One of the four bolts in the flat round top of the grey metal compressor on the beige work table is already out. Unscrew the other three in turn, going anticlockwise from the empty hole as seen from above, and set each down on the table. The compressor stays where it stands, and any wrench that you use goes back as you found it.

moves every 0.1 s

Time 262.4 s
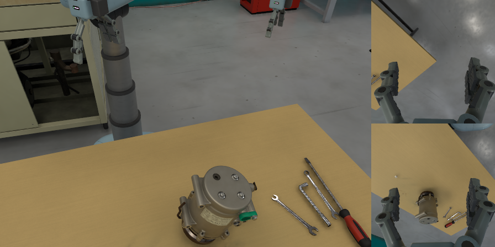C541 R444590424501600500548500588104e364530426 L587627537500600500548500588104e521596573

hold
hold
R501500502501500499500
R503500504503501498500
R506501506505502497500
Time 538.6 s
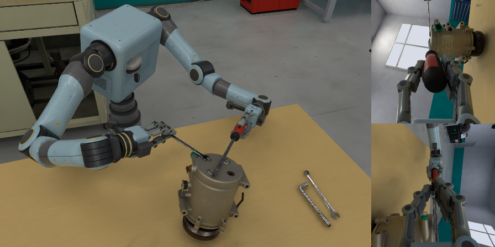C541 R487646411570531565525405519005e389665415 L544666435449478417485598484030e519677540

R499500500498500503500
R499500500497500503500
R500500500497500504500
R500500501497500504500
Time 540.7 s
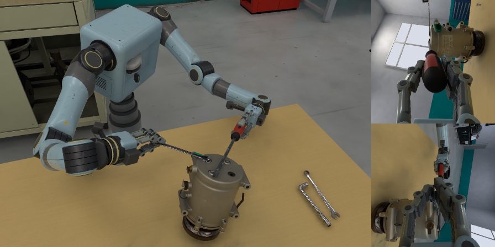C541 R480643398566540564531408526005e401664413 L545666435450478416485598484030e518677540

hold
hold
hold
hold
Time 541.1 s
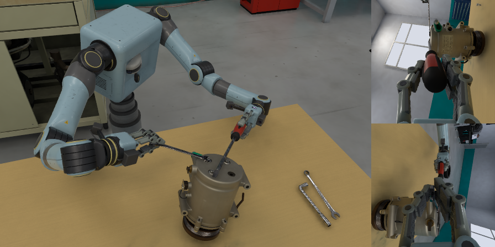C541 R480642397566541563531409526005e401664413 L545666435449478417485598484030e518677540

R500499501500501500500 L499499500500500500500
R500499502500502500500
R500500504499503499500 L499499500499500500500
R500500504499503499500
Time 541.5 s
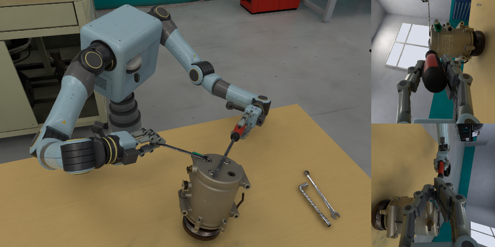C541 R480642398568541561531409526005e398664413 L544666435449478417485597483030e518677540

R500500505499502499500 L500498501499500501500
R501500505500502499500 L500498501499500501500
hold
hold
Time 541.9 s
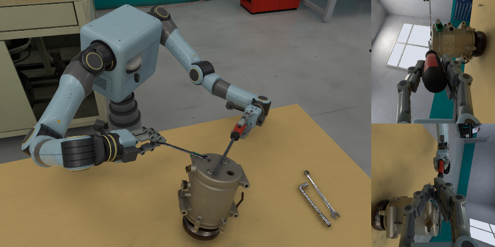C541 R481643400570540559531408525005e393662414 L544666435449477417484597482030e518677540

hold
hold
R500499500
R501499500
hold
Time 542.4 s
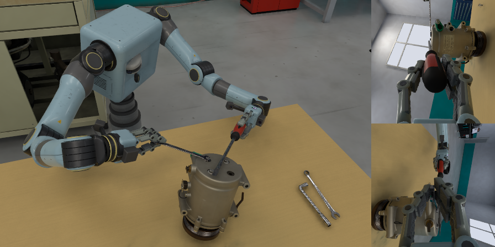C541 R481643400570540559531408525005e394662414 L544666435450477417484597482030e518677540

R501499500
L500499501501500499500
hold
R500500500
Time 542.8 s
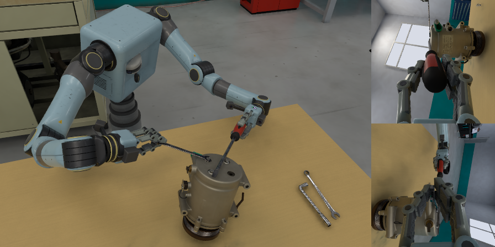C541 R481643399570540559531408525005e394663414 L544666435449478417485597483030e518677540

L500499500500500500500
hold
hold
hold
R500497501
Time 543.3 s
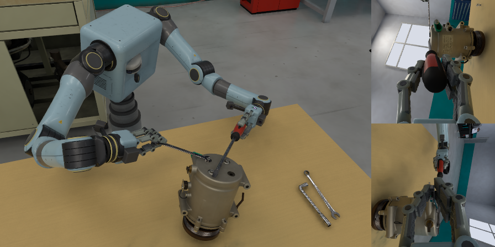C541 R481643399570540559531408525005e394663414 L545666435449478417485597483030e519677540

R500495502
R501493502
R501492502
R502493501
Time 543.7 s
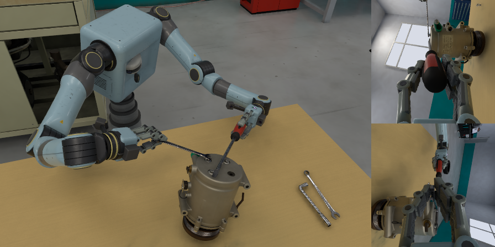C541 R482641400570540559531408525005e396663413 L545666435449478417485597483030e519677540

R503493499500501499500
R505496497499502499500
R505498495499503499500
R505501495500503499500
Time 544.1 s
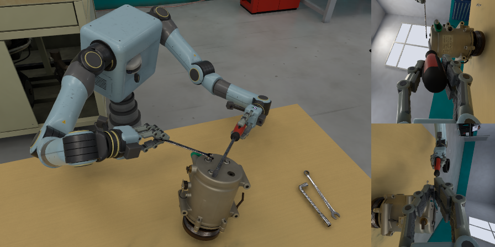C541 R483639399571540558531408525005e399663413 L544666435449478417485597483030e519677540

R503504495500503499500
R501506496
R499506497
R499505499
